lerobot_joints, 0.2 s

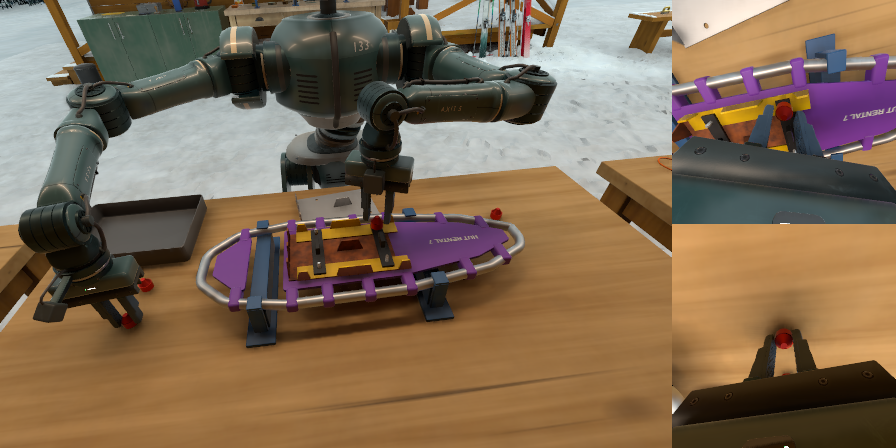R joints 89 54 -101 67 -86 78 4, 539 -426 22, 1 0 -100, 14 -99 0, 24. L joints 87 22 -82 99 89 -97 -129, 434 43 113, 0 0 -100, 43 90 0, 29. Torso joints 340. Base. Camera 917 -69 501, -77 5 -64, 10 99 -4
{"right_j1.pos": 88.9, "right_j2.pos": 54.4, "right_j3.pos": -101.2, "right_j4.pos": 66.9, "right_j5.pos": -85.6, "right_j6.pos": 78.3, "right_j7.pos": 4.1, "right_grip.pos": 21, "left_j1.pos": 87.4, "left_j2.pos": 22.0, "left_j3.pos": -82.3, "left_j4.pos": 98.6, "left_j5.pos": 88.7, "left_j6.pos": -97.2, "left_j7.pos": -128.8, "left_grip.pos": 27, "t1.pos": 339.9, "forward.pos": 0.0, "left.pos": 0.0, "turn_left.pos": 0.0}

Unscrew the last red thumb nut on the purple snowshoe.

{"right_j1.pos": 88.7, "right_j2.pos": 54.4, "right_j3.pos": -101.2, "right_j4.pos": 66.8, "right_j5.pos": -85.5, "right_j6.pos": 78.2, "right_j7.pos": 3.9, "right_grip.pos": 0, "left_j1.pos": 86.9, "left_j2.pos": 22.1, "left_j3.pos": -82.6, "left_j4.pos": 98.7, "left_j5.pos": 88.2, "left_j6.pos": -96.8, "left_j7.pos": -128.8, "left_grip.pos": 27, "t1.pos": 339.8, "forward.pos": -0.1, "left.pos": 0.1, "turn_left.pos": 0.0}
